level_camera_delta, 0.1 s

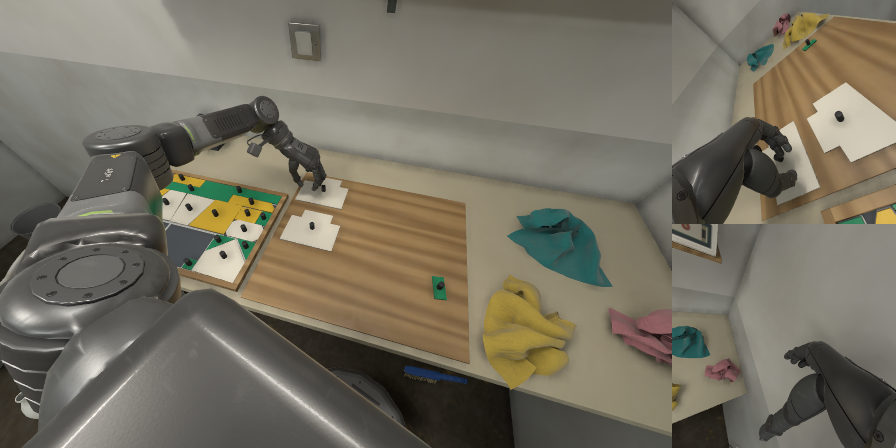R 583 -22 -29, 0 100 0, 89 0 45, 96, tips 15 -12 123, 21 106 124, 4 106 125, -13 107 122, -28 104 102. L -85 534 562, 1 100 -1, -98 1 20, 26, tips 15 -26 124, 24 -67 125, 7 -67 125, -10 -40 66, -22 -39 59. Base. Head 33 52. Camera 601, 0 79 61, 100 0 0

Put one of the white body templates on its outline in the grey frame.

R501500501 L539509528501499501501t500500500i500500500m500499500r500500500l500500500 B500500500
